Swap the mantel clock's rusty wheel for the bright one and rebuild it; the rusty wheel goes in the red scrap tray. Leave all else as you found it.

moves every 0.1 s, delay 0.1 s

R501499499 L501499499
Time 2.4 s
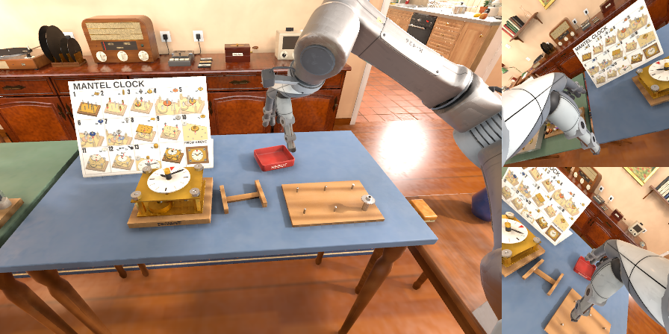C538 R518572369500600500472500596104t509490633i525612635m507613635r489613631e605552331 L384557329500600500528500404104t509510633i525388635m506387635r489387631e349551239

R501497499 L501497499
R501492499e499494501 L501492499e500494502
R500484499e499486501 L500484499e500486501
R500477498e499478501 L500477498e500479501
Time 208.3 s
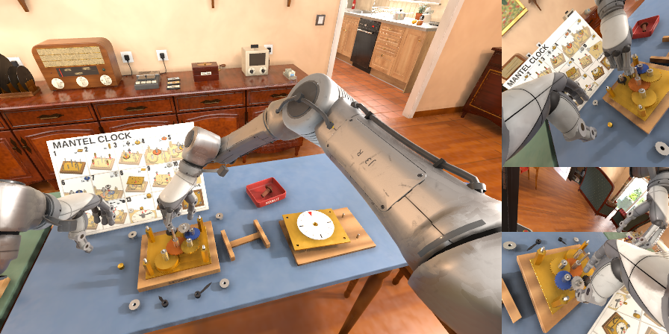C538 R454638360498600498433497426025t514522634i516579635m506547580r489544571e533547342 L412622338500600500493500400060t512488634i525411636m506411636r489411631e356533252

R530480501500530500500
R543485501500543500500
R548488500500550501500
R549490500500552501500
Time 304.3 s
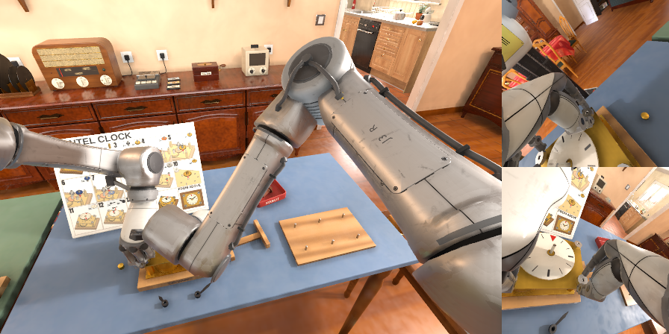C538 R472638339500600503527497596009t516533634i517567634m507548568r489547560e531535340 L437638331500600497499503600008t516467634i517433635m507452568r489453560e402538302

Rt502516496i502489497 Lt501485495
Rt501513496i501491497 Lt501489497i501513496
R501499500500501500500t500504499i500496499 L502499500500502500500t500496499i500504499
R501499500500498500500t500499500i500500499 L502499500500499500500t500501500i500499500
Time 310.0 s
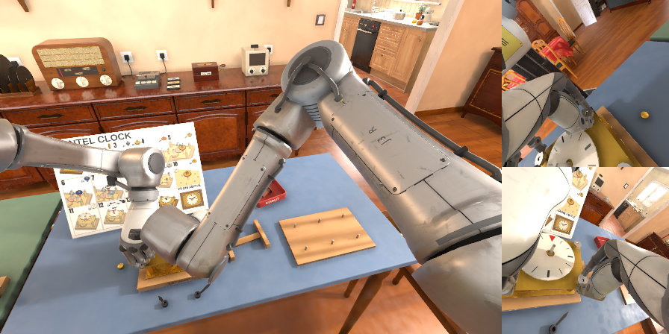C538 R472638339501600503527497596008t516533634i518567635m507548568r489547560e530536340 L437638331500600497499503600008t516467634i517433635m507451567r489454560e402539302

Lt501485495
Rt503514496i501489497 Lt501489497i501513496
R501499499500502500500t501505499i500496499 L501499500500502500500t500496499i500504499
R501499500500499500500t500499500i500501500 L501498500500499500500t500501500i500499500
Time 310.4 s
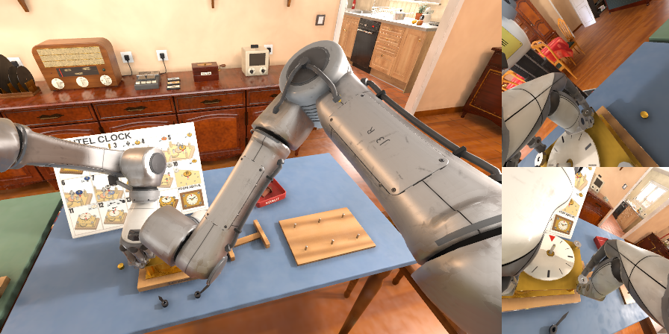C538 R472638339501600503528496596008t516533634i517567635m507548568r489547560e530536340 L437638331500600496500504600009t516467634i517433636m507451567r489454560e403539303

R501497500500478500500 L502496499501478500500
R501494500500454500500t500499500e535487505 L501493499501454500500t500501500
R502492499500441500500i500501500e552485506 L500493499500441500500t500501500i500500499
R502493499500438501500t500498500i500503500e560488505 L499494499500438500500t499503500i500498500
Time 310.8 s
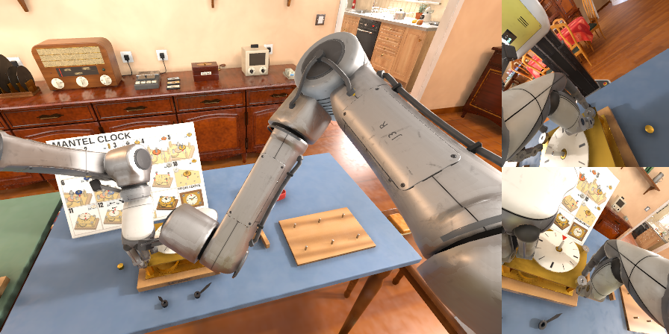C538 R472636339501600503487497599012t515530635i517568635m507548568r489547560e536533341 L437636331500600497460503592011t516468634i517430636m507451567r489454560e396539299

R502496499500438501500t499495499i500506500m500499504r500499503e561494503 L500497498501438499500t499506500i500494500m500501503r500501503
R502498499499438501500t499495499i499506500m500499506r500497506e554498500 L500498498501438499500t499505500m500502506r500501506
R502499499499437501500t500497500m499500506r500497507 L500499498501437499500i499497500m500501506r500501507
R502498500499437501500m499500507r500498507 L500498498501438499500m500500507r500501506
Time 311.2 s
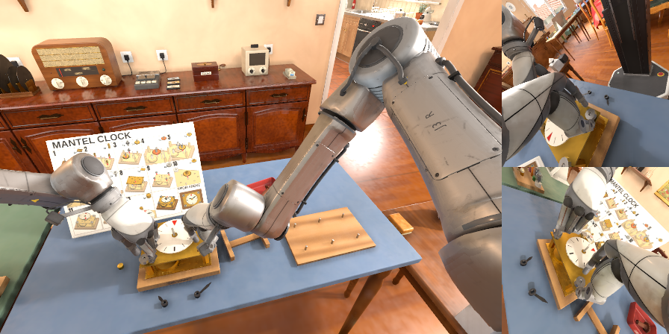C538 R471635339499600503415497553019t514526634i517574635m507547573r489545565e557529342 L437635331501600498404502527018t515473634i517425636m507453572r489455564e378537285

R503499500498438501500m500500506 L500498498502438498500m500500504r500501505
R502499501498438501500t500501500m500499504r500500503 L500498499502438499500r500501504
R502499501498438500500m500500502e481516505 L501499498502437499500m500500502
R502499501499437500500m500500501r500500501 L502498499502437499500m500500502e503489500
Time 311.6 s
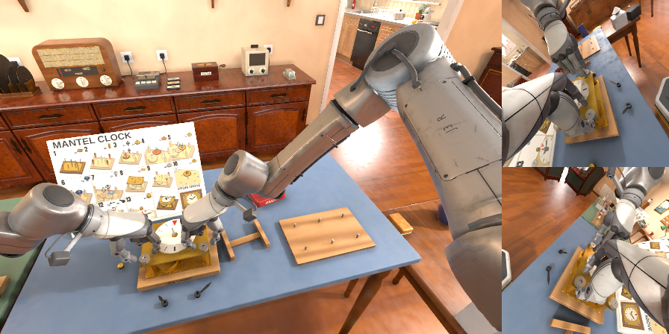C538 R472635340497600500405497468019t514526634i517575635m507547579r489543570e564530342 L437635332502600501418502443019t515474634i516424636m507453576r489456571e368531272

R501499500499437499500 L501498499502438499500m500500502e501510505
R500499500499438499500 L500500497501438501500m500500503e501528513
R499500499499438499500 L499503496500438502500
R500502499499438498500 L500504496500438502500m500499502e530523542
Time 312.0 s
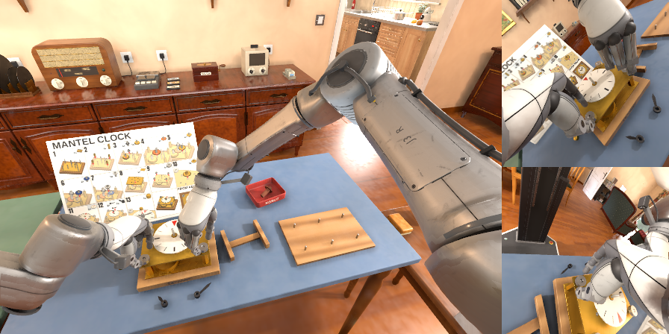C538 R472635340498600498466497406019t514526634i517575635m507547579r489543571e548537343 L437635332502600503494503400019t515474634i516425636m507454579r489456571e368533273

R500504499500438498500 L502505498500438502500e542519548
R500505499500442498500 L503505498501442502500e541518543
R500503499500463498500 L503503497500463503500
R501500499501485499500 L502501498500486503500
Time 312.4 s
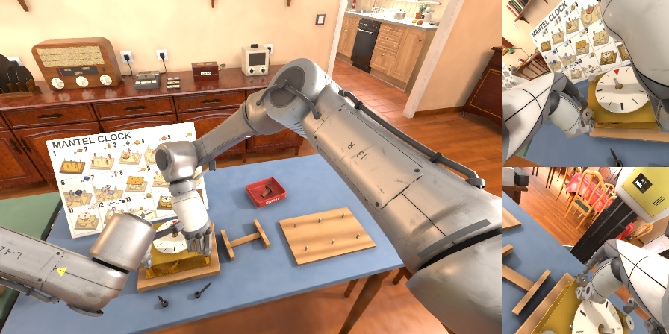C538 R472637339501600496546496412019t514526634i517575635m507547579r489543571e525541339 L437637331500600503569502428019t515474634i516425636m507453580r489456571e381541289

R501499499501497499500
hold
hold
hold
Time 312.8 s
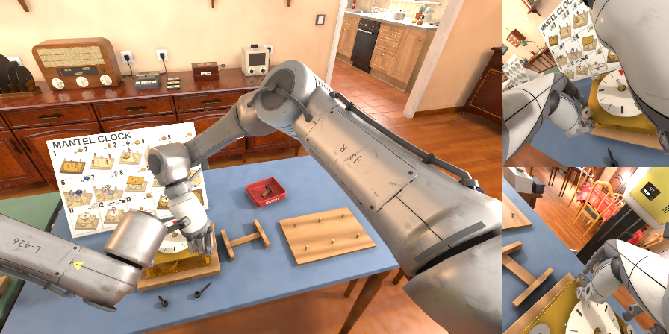C538 R472637340502600497551496414019t514526634i517575635m507547579r489543571e521542338 L437638331497600502573504432019t515474634i516425636m507453580r489456571e384543292

hold
Rt501504500i500497500 Lt500498501i500505500
Rt501505500i500496500 Lt501495501i500506500
Rt501505500i500496500 Lt500496501i500506500
Rt501504500i500496500 L501499499500499500500t501495500i500506500
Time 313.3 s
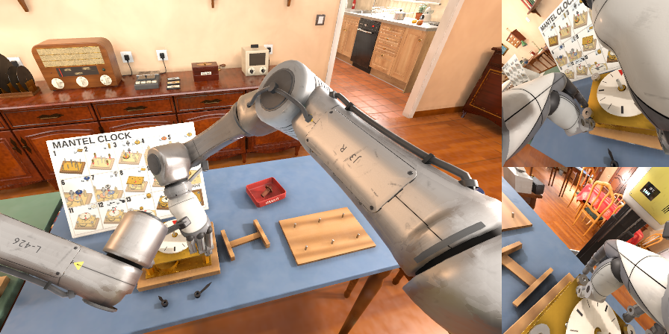C538 R472637340502600497551496414014t515530634i517573635m507547579r489543571e521542338 L437638331497600502573504431014t515471635i516429636m507453580r489456571e385542292

Rt501504500i500496500 Lt500499499i500502499
Ri500496500 L501499499500500500500t501494498i501507498m500500499r500500499
Rt500502499i500497499 Lt501488497i502513496m500500496r500500497
R501499499500504500500t501508497i501491497m500500498r500500498 L501499499500504500500t502483495i503518494
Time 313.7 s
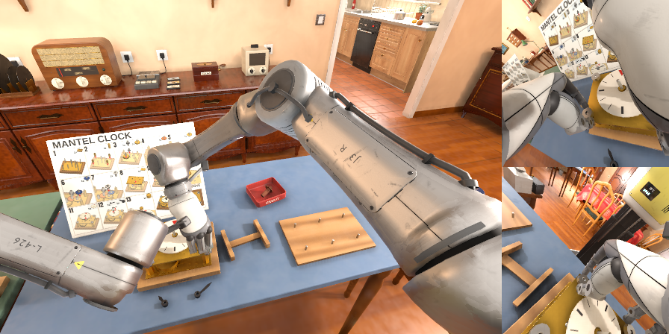C538 R472637340502600497551496414009t516533634i517570636m507547579r489543571e521542338 L437638331497600502573504432009t516468634i517432635m507453580r489456571e385543292

R502499499500524501500t501515495i502486495m500500496r500500497 L501499499500524500500t501484495m500500496r500500497
R502499499501546501500t501516495i502485495r500500497e538501513 L501499499500546500500t501484495m500500497r500500497e469491471
R502499499500558501500t501516496m500500497r500500497 L501499499500558500500t501484495m500500497r500500497
R502499499500561501500t501515496m500500497r500500497 L501499499500562499500t501484495m500500497r500500497e462487456
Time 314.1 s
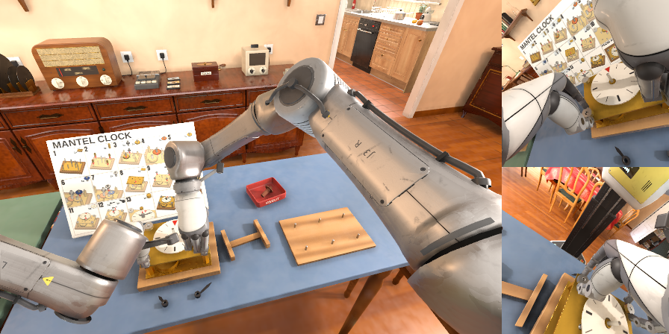C538 R472638339501600498511497401007t516534634i517568635m507547576r489543568e529542340 L437638331498600503538503408008t516467634i517433635m507452575r489456567e379541287

R502499500500562501500t501515496m500500497r500500497 L500499499500562499500t501483495m500500497r500499497
R502499500500562502500t501516495m500500497r500501497 L500499499500562499500t501483495m500500497r500499497e479487469
R502499500500562502500t501515495m500500497r500501497 L500499499500562498500t501483495m500500497r500499497
R502499500500562502500t501515495m500500497r500501497 L500499500500562498500t501483495m500500497
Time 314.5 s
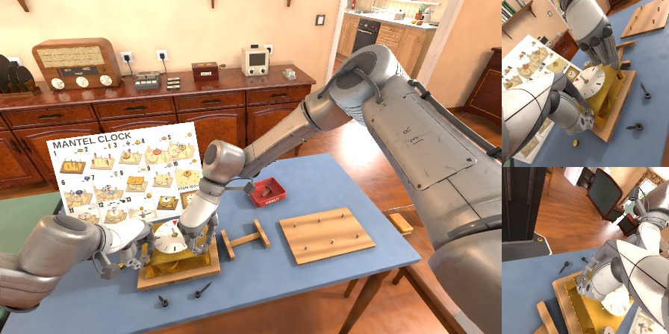C538 R472638340499600499430498428007t516534634i517568635m507547572r489544564e552538344 L437638332500600503453502412008t516468634i517434635m507452572r489455563e366535272

R501499500500562502500t501515495m500500497r500501497 L500499500499562499500t501483495i502515495m500500497r500499498
R501499499500561502500t501515496m500501498 L500499500499561499500t501483495m500499498e520499526
R501499500501561502500t501516495m500501498r500501499 L500499501499561499500t501483495r500499499
R501499500501561501500t501516495m500501499r500501499 L500499501499561500500t501483495m500499499e527518536
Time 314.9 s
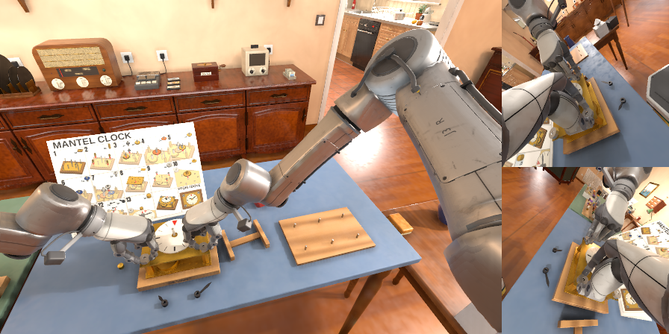C538 R472638340497600500400497508008t516534634i517568635m507547569r489545561e564532342 L437638331503600502402503481009t516468634i517434635m507452568r489454560e369532275

R501499499501562500500t501516495 L500499501499562500500t501483495
R500499499501562500500t501516495 L501499501499562501500t501483495e539520541
R501499500502561499500t501516495 L502499501499561501500t502483495
R501499500502561499500t501516495i502487496e444512498 L502499501499561501500t502484495i503516495
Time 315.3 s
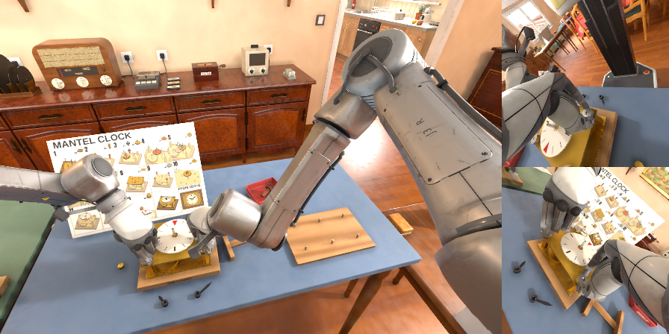C538 R472638340497600501443497582008t516533634i517567634m507548568r489546560e555533343 L437638331503600499423503564009t516467634i517433635m507451568r489454560e382538289

R501499499502561498500t501516495 L502499501499561502500t501484495
R501499499502557498500t501516495e449513493 L503499501499557502500t501484495
R501499499502537498500t501517495 L503499500499537502500t501484495
R501499499501515498500t501517495 Lt501484495
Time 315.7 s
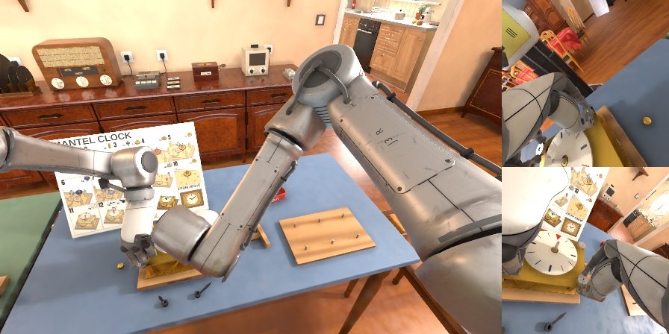C538 R472638339500600503521497598008t516533634i517567634m507548568r489546560e535537342 L437638331501600497493503600009t516467634i517433635m507451568r489454560e399539301

R501499499501503499500t501517495 L502499500500503501500t501484495i502517494
Rt501517495 Lt501484495
Rt501517495 Lt501484495
Rt501513496i502490497 Lt501488497i502513496
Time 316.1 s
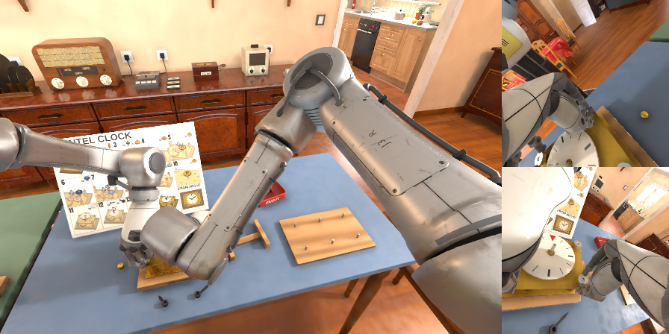C538 R472638339501600504526496596008t516533634i517567635m507548568r489546560e532538341 L437638331500600496499504600009t516467634i517433635m507451567r489454560e403539303

R501499500500502500500t500504499i500497499 L502499500500502500500t501496499i501504499
R501499500500499500500t500499500i500501500 L502498500500499500500t500501500i500499500
R501496500500478500500e517492503 L502496500501478500500
R501493500500454500500i500501500e536485505 L502493499501454500500t500501500
R502492499500442500500t500500499i500501500e550484505 L501493498500441500500t500501500i500500499
